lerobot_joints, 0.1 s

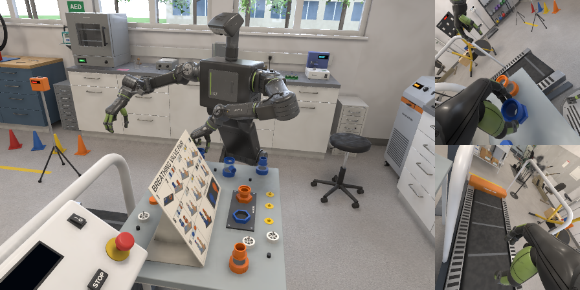R joints 21 68 -14 120 -128 78 -137, 454 -364 180, 1 3 -100, 99 -15 1, 64, tips 15 7 124, 24 86 126, 6 86 125, -10 41 66, -22 39 59. L joints 89 34 -113 132 47 -44 45, 305 1 103, 0 1 -100, -34 94 1, 43, tips 15 -18 124, 24 -76 125, 6 -75 125, -10 -41 57, -22 -41 52. Torso joints 461. Base. Camera 1301 667 692, -78 -45 -43, -51 86 3
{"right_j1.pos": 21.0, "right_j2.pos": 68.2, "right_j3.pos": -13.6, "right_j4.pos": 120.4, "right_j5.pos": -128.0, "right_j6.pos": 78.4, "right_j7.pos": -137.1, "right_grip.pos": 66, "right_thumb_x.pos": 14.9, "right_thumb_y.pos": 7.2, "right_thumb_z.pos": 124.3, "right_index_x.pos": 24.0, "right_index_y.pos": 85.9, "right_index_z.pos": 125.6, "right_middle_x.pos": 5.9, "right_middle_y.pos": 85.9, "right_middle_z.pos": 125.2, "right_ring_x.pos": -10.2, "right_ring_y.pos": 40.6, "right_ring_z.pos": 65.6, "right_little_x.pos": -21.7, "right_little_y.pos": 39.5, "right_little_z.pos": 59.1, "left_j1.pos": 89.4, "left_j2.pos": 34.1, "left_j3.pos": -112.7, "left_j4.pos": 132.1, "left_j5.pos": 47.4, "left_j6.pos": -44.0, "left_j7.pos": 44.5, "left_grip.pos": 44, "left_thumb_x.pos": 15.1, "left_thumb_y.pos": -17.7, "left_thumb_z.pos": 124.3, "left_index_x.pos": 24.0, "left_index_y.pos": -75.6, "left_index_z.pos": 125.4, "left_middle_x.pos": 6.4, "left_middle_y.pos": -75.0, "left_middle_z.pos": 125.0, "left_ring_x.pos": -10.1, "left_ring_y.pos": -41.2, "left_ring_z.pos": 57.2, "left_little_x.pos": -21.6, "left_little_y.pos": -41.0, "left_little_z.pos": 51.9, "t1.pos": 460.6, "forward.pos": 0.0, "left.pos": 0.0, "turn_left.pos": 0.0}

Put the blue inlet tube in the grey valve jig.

{"right_j1.pos": 21.3, "right_j2.pos": 68.5, "right_j3.pos": -14.0, "right_j4.pos": 120.4, "right_j5.pos": -127.8, "right_j6.pos": 78.2, "right_j7.pos": -137.0, "right_grip.pos": 66, "right_thumb_x.pos": 15.0, "right_thumb_y.pos": 7.2, "right_thumb_z.pos": 124.3, "right_index_x.pos": 23.9, "right_index_y.pos": 86.1, "right_index_z.pos": 125.6, "right_middle_x.pos": 5.9, "right_middle_y.pos": 86.1, "right_middle_z.pos": 125.3, "right_ring_x.pos": -10.3, "right_ring_y.pos": 40.6, "right_ring_z.pos": 65.2, "right_little_x.pos": -21.5, "right_little_y.pos": 39.5, "right_little_z.pos": 59.1, "left_j1.pos": 97.1, "left_j2.pos": 34.5, "left_j3.pos": -110.2, "left_j4.pos": 134.3, "left_j5.pos": 58.1, "left_j6.pos": -44.5, "left_j7.pos": 42.8, "left_grip.pos": 29, "left_thumb_x.pos": 16.9, "left_thumb_y.pos": -35.6, "left_thumb_z.pos": 120.5, "left_index_x.pos": 22.7, "left_index_y.pos": -65.6, "left_index_z.pos": 123.7, "left_middle_x.pos": 6.4, "left_middle_y.pos": -67.0, "left_middle_z.pos": 123.0, "left_ring_x.pos": -10.4, "left_ring_y.pos": -41.5, "left_ring_z.pos": 56.9, "left_little_x.pos": -21.6, "left_little_y.pos": -42.0, "left_little_z.pos": 50.9, "t1.pos": 460.4, "forward.pos": 0.1, "left.pos": 0.0, "turn_left.pos": 0.0}
